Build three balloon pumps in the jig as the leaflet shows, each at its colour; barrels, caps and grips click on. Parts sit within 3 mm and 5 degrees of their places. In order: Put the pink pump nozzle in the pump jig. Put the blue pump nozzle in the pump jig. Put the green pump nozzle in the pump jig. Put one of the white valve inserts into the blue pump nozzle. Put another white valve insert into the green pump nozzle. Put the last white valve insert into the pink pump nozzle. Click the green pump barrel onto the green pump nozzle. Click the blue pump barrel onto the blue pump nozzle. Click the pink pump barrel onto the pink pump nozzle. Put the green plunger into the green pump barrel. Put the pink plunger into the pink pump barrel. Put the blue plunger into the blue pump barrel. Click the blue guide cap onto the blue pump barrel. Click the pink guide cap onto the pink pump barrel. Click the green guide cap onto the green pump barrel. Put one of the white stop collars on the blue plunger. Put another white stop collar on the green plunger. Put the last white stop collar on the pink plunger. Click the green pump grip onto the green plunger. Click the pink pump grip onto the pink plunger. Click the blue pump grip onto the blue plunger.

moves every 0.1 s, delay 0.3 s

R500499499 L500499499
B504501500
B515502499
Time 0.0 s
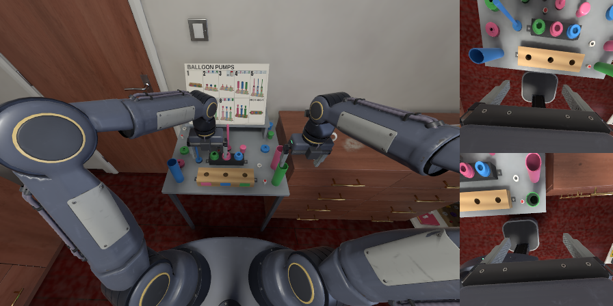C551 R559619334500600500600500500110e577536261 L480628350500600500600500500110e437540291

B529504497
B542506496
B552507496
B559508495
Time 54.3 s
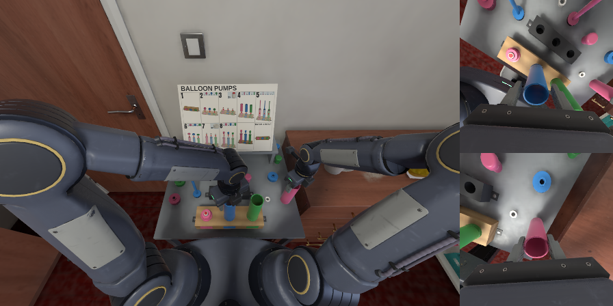C551 R565656331500600500587500550045e578540279 L499642309499600500587501550061e444535281

R499444499 L468485511500507500500
R497443499 L458503515500509500500
R494443498 L454515516500510500500
R486445496 L452521517500511500500
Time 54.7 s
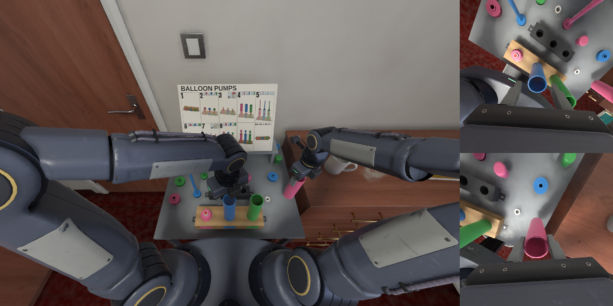C551 R565637331500600500587500550045e578537264 L494629311500600500588500547061e434534273

R478449494 L452522517500511500500
R467457491 L452521516501511501500
R458467489 L453521516501511501500
R451477487 L453521517500511500500
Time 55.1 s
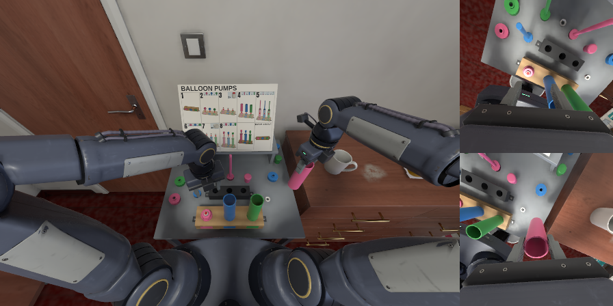C551 R562616330500600500587500550045e578536256 L478634317500600500594500535061e429535271

R447485487500500500500 L452521517500511500500
R446493486 L453521517501511501500
R444497485 L453522516501511501500
R445499485 L460522514500509500500
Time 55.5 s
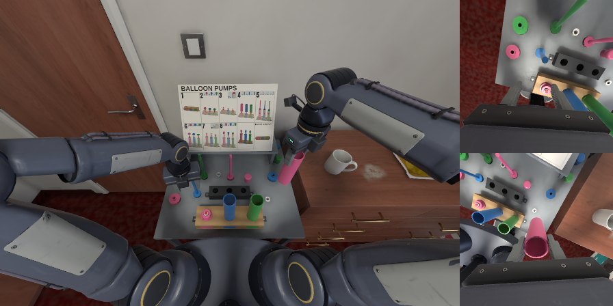C551 R546602326500600500587500550045e578536255 L458644325500600500598500519061e425536273

R445499485 L467522511500507500500
R445499485 L480519507501505501500
R446499485 L492515502
R445498485 L498508500
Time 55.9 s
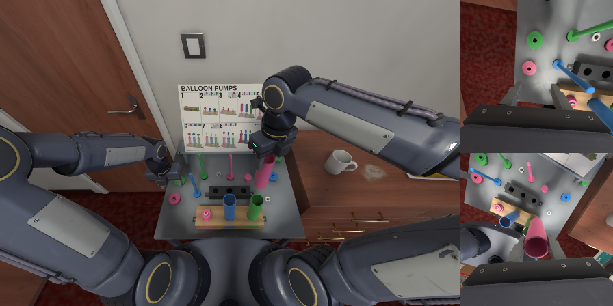C551 R520600320501600500587499550045e574536266 L437654332501600499600499503061e422539281

R445499485 L500503499500500500500
R445501485
R449505487e465505526
R460519489e470506523
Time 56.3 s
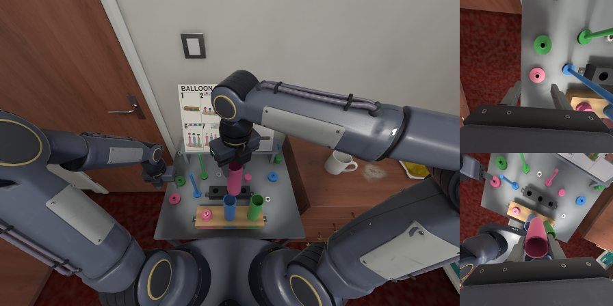C551 R500599315501600500587499550045e566535275 L434660334500600500600500500061e422541285

R473536492
R487549495
R497554499
R502552500
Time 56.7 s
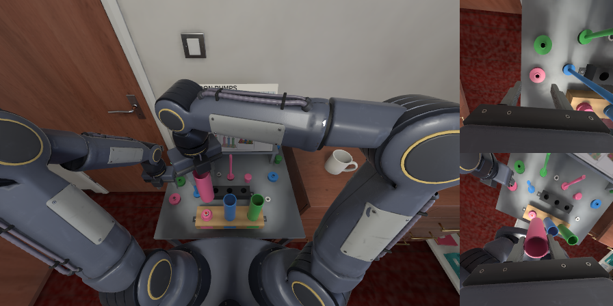C551 R479603310501600500587499550045e553537286 L434660334500600500600500500061e422541285

R502549499
R501536499
R501522499
R502510499
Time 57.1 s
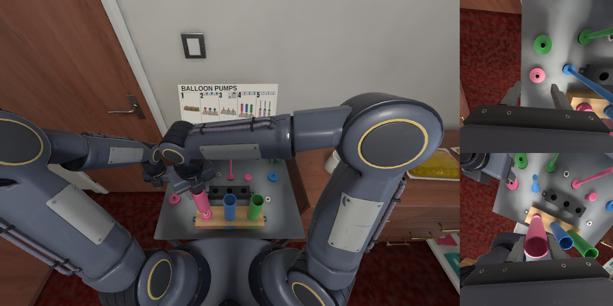C551 R475624309501600500587500550045e546539292 L434660334500600500600500500061e422541285

hold
hold
hold
hold
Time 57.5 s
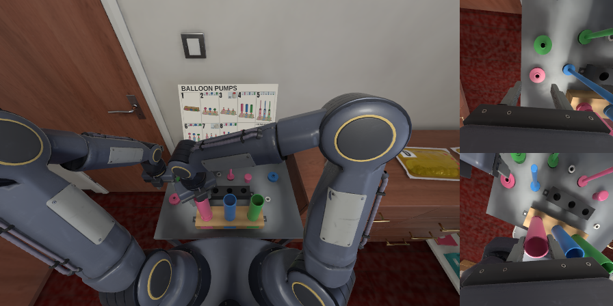C551 R475635309500600500587500550045e543541295 L434660334500600500600500500061e422541285

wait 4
L501499499
L502499499
hold
L501499499
hold
R500500499
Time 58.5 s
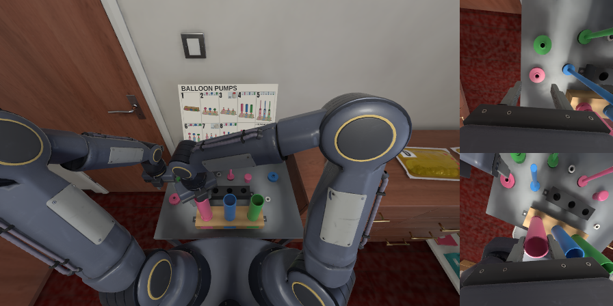C551 R475635309500600500587500550045e543541295 L434660334500600500600500500061e422541285

R501504498
R501508498
R501510498
R501511499
R501512499
R501513499
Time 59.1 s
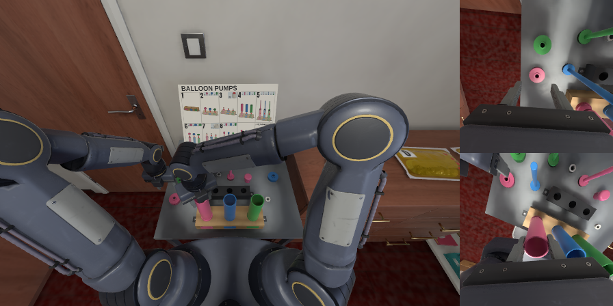C551 R475638309500600500587500550045e542542296 L434660334500600500600500500061e422541285

R501514499
R501514499
R501512499
R501510498
